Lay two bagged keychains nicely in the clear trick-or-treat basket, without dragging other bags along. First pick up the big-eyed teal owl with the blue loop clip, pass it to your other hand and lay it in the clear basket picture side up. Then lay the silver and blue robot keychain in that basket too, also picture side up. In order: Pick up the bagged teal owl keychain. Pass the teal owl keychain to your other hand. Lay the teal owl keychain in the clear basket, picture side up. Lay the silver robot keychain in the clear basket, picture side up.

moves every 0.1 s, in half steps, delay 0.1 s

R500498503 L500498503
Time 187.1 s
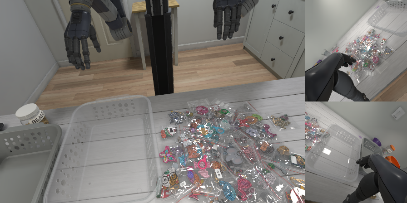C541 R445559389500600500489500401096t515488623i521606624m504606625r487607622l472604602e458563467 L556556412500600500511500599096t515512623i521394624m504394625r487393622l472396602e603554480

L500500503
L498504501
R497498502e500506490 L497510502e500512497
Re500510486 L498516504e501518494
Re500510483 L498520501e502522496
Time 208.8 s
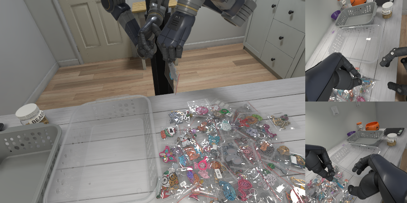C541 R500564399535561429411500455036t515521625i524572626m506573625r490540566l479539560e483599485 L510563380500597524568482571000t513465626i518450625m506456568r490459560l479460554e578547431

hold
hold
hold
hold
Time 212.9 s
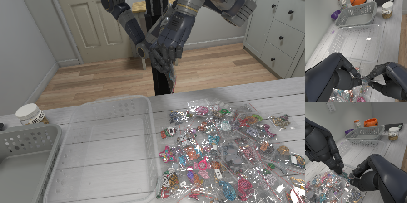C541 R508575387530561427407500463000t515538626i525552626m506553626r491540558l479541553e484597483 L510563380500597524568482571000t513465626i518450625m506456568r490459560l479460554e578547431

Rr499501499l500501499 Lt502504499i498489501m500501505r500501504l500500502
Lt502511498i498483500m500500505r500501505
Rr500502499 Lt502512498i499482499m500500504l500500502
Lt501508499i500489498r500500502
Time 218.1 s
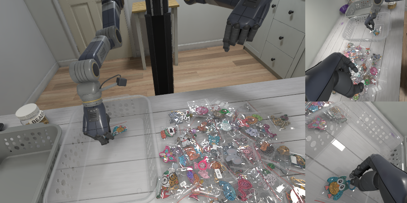C541 R452615348498598519510519402000t515539625i525550626m506553626r490543556l478542551e449562441 L555554377499597524568483571018t515476624i515430625m506456574r490460566l479461559e597544441

hold
hold
hold
hold
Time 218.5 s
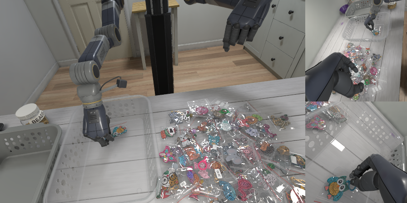C541 R452616347498598519510519402000t515539625i525550626m506553626r490543556l478542551e448561441 L555554377499597524568483571018t515476624i515430625m506456574r490460566l479461559e597544441

R499498506
hold
hold
Rt501515495m499494497
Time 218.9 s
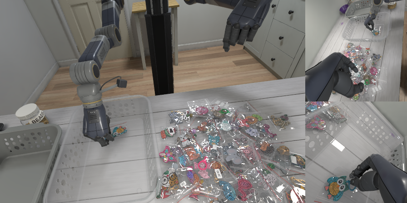C541 R452616347498598519510519402000t515539625i525550626m506553626r490543556l478542551e448561441 L555554377499597524568483571018t515476624i515430625m506456574r490460566l479461559e597544441

Rt501506497i499501499m500501498r500499502l500499501
Rt500490499i501514501m500514499r500498506l501498505
Rt500481499i500521500m500521500r500497507l501497506
Rt500479500i500521500m500518501r500499507l501498506
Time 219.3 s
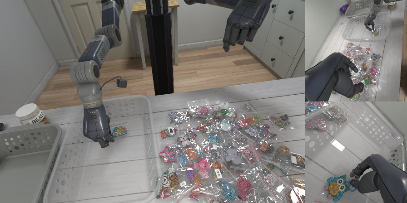C541 R452616347498598519510519402009t515535624i525558627m506561625r490541560l479540554e448561441 L555554377499597524568483571018t515476624i515430625m506456574r490460566l479461559e597544441

Rt500487500i498514498
R499498506t500496500i499505499r500500502
Rr500500501l500500501
hold
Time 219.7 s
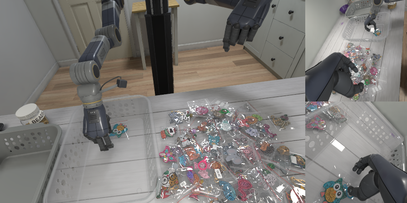C541 R452616347498598519510519402041t515519624i524575625m506575626r490540565l479539559e448562441 L555554377499597524568483571018t515476624i515430625m506456574r490460566l479461559e597544441

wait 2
R498498504497500500500
R500498503492500499500
R500498500483500497500
R499496498476500497500
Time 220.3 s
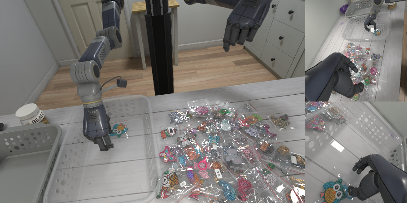C541 R452616347498599516510516402040t515519624i524575625m506575626r490540566l479539559e449565442 L555554377499597524568483571018t515476624i515430625m506456574r490460566l479461559e597544441

R499496496472500498500
R501492494471500496500
R499476496473500497500
R498458497479500498500e512522514
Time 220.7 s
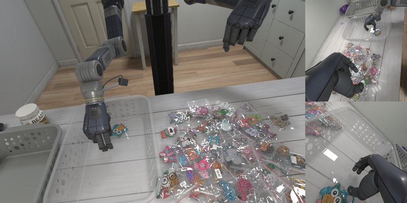C541 R452615345501600496511496401040t515519624i524575625m506575626r490540566l479539559e451579449 L555554377499597524568483571018t515476624i515430625m506456574r490460566l479461559e597544441

R500434500486500498500 Le499496498
R500420503494500499500
R497416502
R496428505500500500500
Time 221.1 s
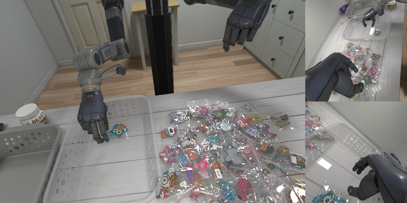C541 R452602343502599484511484402040t515519624i524575625m506575626r490540566l479539559e453580450 L555554377499597524568483571018t515476624i515430625m506456574r490460566l479461559e597543441

R498450504
R498470504
R498486504
hold
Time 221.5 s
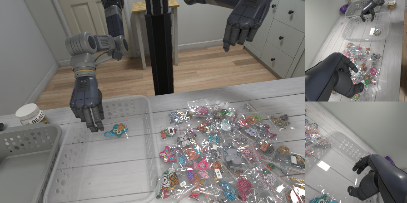C541 R452590344502599484511484402040t515519624i524575625m506575626r490540566l479539559e453576447 L555554377499597524568483571018t515476624i515430625m506456574r490460566l479461559e597543441

hold
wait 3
R498500501
hold
R498498501
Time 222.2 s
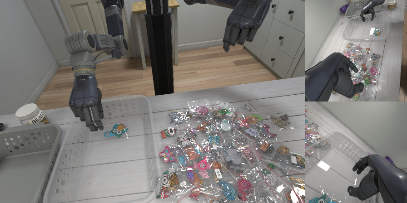C541 R452590344502599484511484402040t515519624i524575625m506575626r490540566l479539559e453576447 L555554377499597524568483571018t515476624i515430625m506456574r490460566l479461559e597543441

hold
hold
R507498507500498500500t500505500i500495500m500494500 L495504503498502501500t500495500i500504500
R519498513 L490512502496506505500i500505500
R539500524504496502500t500505500i500495500m500494500 L485522503492510510500t500495499i500504499m500500499r500500499
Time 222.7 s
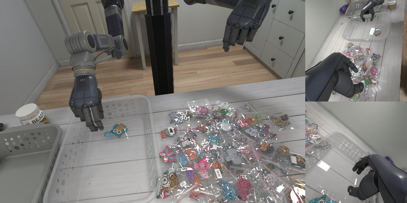C541 R453590344502599484511484402038t515520624i524574626m506573626r490540566l479539559e453576447 L555555377499597524568483571016t515475624i515431625m506456574r490460566l479461559e597544441

R557502533505494504500t500504500i500495500m500494500 L481534504490514514500t500498500i500502500m499500500r500500501
R575502540505492504500t500504500i500495500m500494500 L475544503487518516500t500497500i500503500m500500501
R584502546507490503500t500504500i500494500m500494500 L472550502485522520500m500500501
R588502548507490503500t500504500i500494500m500494500 L471554501483522521500t500497500i500503500e497560517
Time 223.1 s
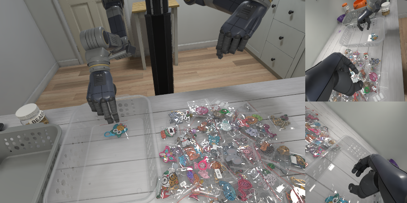C541 R465590350500599487516487402024t515526624i524567626m506565626r490540566l479539559e458579450 L550562377492598517577495564009t515470624i516435625m506457574r490460566l479461559e597553443

R588502548507490503500t500505500i500494500m500494500 L470556502483522521500t499500500i500501500r500500499
R588502548508490504500t500505500i500494500m500494500 L470554502483522521500t500495499i500505499m500500498r500500498l500499499
R585502548508490504500t500505500i500494500m500494500 L470552502483522521500t500501500i499500500m500500499r500500499l500499500
R587500547505490504500t500505500i500494500m500494500 L470554502484522519500t500497499i500503499m500500499
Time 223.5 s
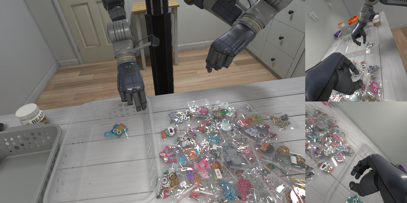C541 R485591361498600492523493403011t515532625i524559626m506557626r490540566l479539559e466582454 L544575376477597507586516549005t515468624i516439625m506456574r490460566l479461559e596567447

R584502546505490504500t500505500i500494500m500495500 L468554500485522520500t500500501i500500501m500500501r500500501l500500501
R570512541507492503500t500505500i500495499m500497499 L470554502485522520500t500499500i500501500
R556524531506494501500t500505500 L470556502483522521500t501495499i501505499m500500498r500499498l500500498
R537544521503496500500t500505500 L468556500483522521500t500501500i500499500m500500501r500499500l500501500
